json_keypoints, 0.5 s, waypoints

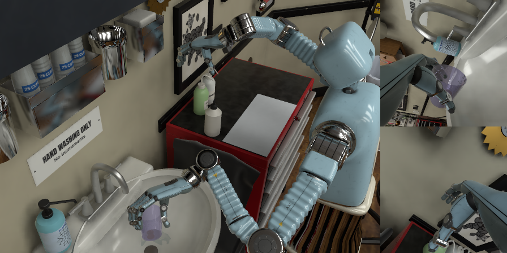R 598 -13 311, 0 0 -100, 100 0 0, 108, tips 16 23 126, 25 155 127, 7 155 127, -11 156 122, -28 156 103. L 460 507 80, -23 52 -82, -76 -63 -18, 71, tips 16 -44 128, 25 -132 127, 6 -131 127, -11 -127 122, -28 -128 107. Camera 40 1053 988, 37 -69 -62, -87 -49 1
{"right": {"points": [598.5, -13.4, 430.7, 534.4, -13.4, 310.8, 662.4, -13.4, 310.6], "thumb": [16.1, 22.8, 126.3], "index": [24.9, 155.3, 127.3], "middle": [6.5, 155.1, 127.3], "ring": [-11.4, 155.8, 122.5], "little": [-28.0, 155.9, 103.0]}, "left": {"points": [488.4, 445.6, 178.6, 425.8, 478.8, 71.6, 494.8, 536.1, 87.8], "thumb": [16.0, -44.0, 128.0], "index": [24.6, -131.9, 127.4], "middle": [6.4, -131.3, 127.4], "ring": [-11.2, -126.6, 122.3], "little": [-27.7, -128.4, 106.6]}}

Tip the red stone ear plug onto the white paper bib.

{"right": {"points": [598.4, -13.5, 430.4, 534.3, -13.6, 310.4, 662.3, -13.5, 310.3]}, "left": {"points": [488.6, 445.4, 178.7, 431.6, 483.4, 73.1, 489.2, 531.2, 86.6], "thumb": [16.1, -51.5, 129.0], "index": [24.1, -124.1, 127.4], "middle": [6.5, -126.6, 127.3], "ring": [-11.1, -125.1, 122.3], "little": [-27.6, -128.2, 106.6]}}
